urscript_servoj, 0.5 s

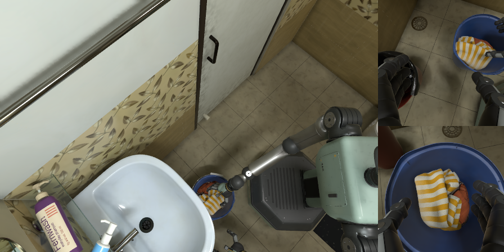R joints 8 -2 -35 69 -5 -42 93, 525 67 311, 44 34 -83, 61 -79 0, 103, tips 0 -61 145, 23 60 147, 0 60 147, -23 60 147. L joints 5 63 -35 107 -33 -23 152, 498 312 450, 49 -26 -83, -50 -87 -1, 105, tips 0 63 145, 23 -60 147, 0 -60 147, -23 -60 147. Torso joints 448. Camera 682 94 1898, 2 -30 -95, -100 -3 -1
servoj([0.1314, -0.0294, -0.6050, 1.1995, -0.0931, -0.7251, 1.6206]) # right
rq_move(47) # right
set_thumb([0.000, -0.061, 0.145]) # right
set_index([0.023, 0.060, 0.147]) # right
set_middle([0.000, 0.060, 0.147]) # right
set_ring([-0.023, 0.060, 0.147]) # right
servoj([0.0915, 1.0993, -0.6025, 1.8597, -0.5819, -0.4074, 2.6526]) # left
rq_move(43) # left
set_thumb([0.000, 0.063, 0.145]) # left
set_index([0.023, -0.060, 0.147]) # left
set_middle([0.000, -0.060, 0.147]) # left
set_ring([-0.023, -0.060, 0.147]) # left
set_torso([0.448])

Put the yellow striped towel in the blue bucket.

servoj([-0.0363, 0.0786, -0.6133, 1.7196, -0.0496, -1.0550, 1.6652]) # right
rq_move(44) # right
set_thumb([0.000, -0.062, 0.145]) # right
servoj([0.0923, 1.0974, -0.6035, 1.8572, -0.5819, -0.4075, 2.6510]) # left
set_thumb([0.000, 0.062, 0.145]) # left
